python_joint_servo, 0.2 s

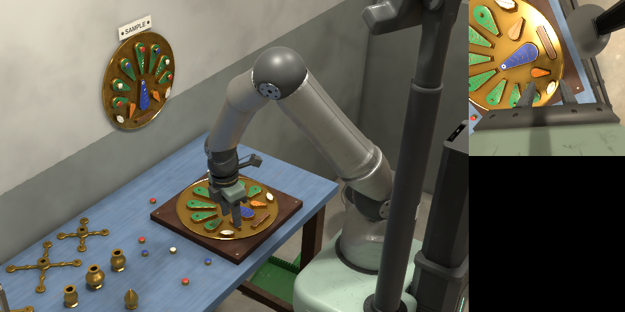R joints -50 33 -44 129 31 34 95, 403 52 73, -6 -11 -99, -92 38 1, 47. Torso joints 486. Camera -382 1093 1124, 50 -67 -55, -80 -60 0
arm.servo_j([-0.868, 0.581, -0.776, 2.258, 0.546, 0.599, 1.649])
arm.gripper.move(0.047)
torso.move(0.486)

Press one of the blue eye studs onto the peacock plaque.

arm.servo_j([-0.904, 0.554, -0.678, 2.258, 0.561, 0.556, 1.577])
arm.gripper.move(0.031)
